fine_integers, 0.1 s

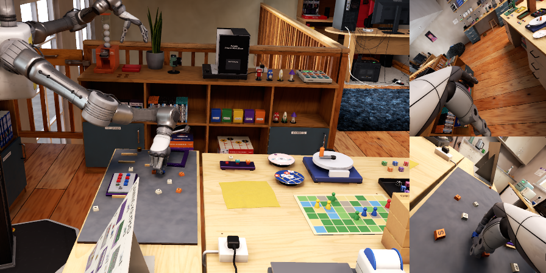R 567 -467 27, -4 -6 -100, -61 -79 7, 1, tips 18 38 122, 19 62 123, 7 47 74, -11 43 66. L 619 214 439, 0 0 -100, -100 0 0, 104, tips 9 10 133, 25 -112 135, 6 -113 135, -11 -113 131. Base. Camera 143 -1939 804, 35 86 -37, 93 -37 4
56699,-46674,2741,29098,-9859,-249,83,1759,3777,12185,1923,6235,12342,702,4725,7399,-1108,4346,6625,61881,21374,43873,22208,-22200,-35,10370,876,997,13307,2488,-11244,13485,649,-11258,13531,-1132,-11325,13128,0,0,0

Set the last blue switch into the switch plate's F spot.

54785,-47300,4834,29787,-6988,-367,0,1848,4316,12003,1912,5805,12102,698,4719,7371,-1108,4448,6509,61840,21382,43896,22208,-22199,-25,10370,876,997,13307,2488,-11245,13485,649,-11258,13531,-1132,-11325,13128,7,7,-2
